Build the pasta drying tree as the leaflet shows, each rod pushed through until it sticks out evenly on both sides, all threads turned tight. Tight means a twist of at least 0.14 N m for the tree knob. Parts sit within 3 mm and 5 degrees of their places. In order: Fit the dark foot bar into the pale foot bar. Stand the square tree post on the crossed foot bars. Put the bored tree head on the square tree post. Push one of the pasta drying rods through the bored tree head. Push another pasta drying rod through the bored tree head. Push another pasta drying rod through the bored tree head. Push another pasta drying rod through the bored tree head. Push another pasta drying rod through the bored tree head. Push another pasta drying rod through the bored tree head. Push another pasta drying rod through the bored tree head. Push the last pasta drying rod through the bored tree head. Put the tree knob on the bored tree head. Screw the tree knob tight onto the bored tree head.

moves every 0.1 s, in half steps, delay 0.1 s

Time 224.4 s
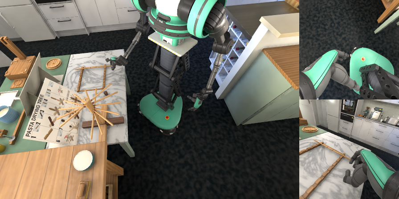C558 R411712467454589499467485593012t518528606i517566608m507544574r490541566l479539559e481653515 L579764405453572550488438578096t515512623i521394624m504394625r487393622l472396602e609640437

B500459525
B500466522
B500473517
B500482512
B500491506
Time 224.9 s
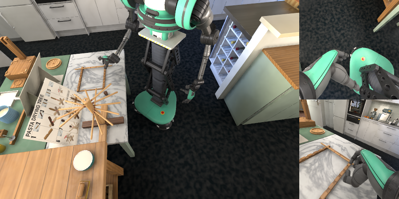C558 R395713470455589495459485590012t518528606i517566608m507544574r490541566l479539559e461653524 L568764423449573546481439577096t515512623i521394624m504394625r487393622l472396602e596640457

hold
hold
hold
hold
hold
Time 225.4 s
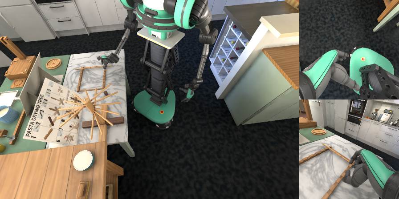C558 R394712470454589494458484590012t518528606i517566608m507544574r490541566l479539559e459653525 L567765425448572545480438576096t515512623i521394624m504394625r487393622l472396602e594640460

hold
hold
hold
R481508521502510506500
R462520545505518509500
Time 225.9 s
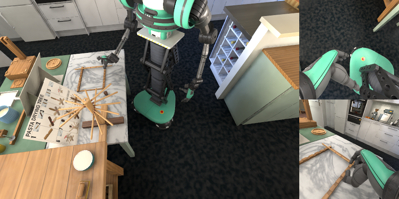C558 R394712470455589494458485590012t518528606i517566608m507544574r490541566l479539559e459653525 L567764425448572545480438576096t515512623i521394624m504394625r487393622l472396602e594640460

R448526560506524510500
R445528562506526510500
R444530561506526508500
R449532554507522505500e472500479
R457532542505516503500
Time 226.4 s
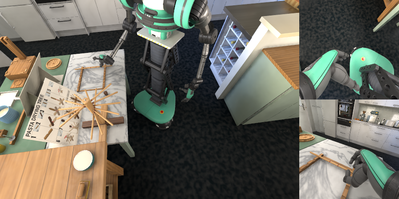C558 R382719485448585509478477595012t518528606i517566608m507544574r490541566l479539559e456654521 L567764425448573545480438576096t515512623i521394624m504394625r487393622l472396602e594640460

R468530530504512502500
R482524515
R490516503
R496508498500500500500
R499502498
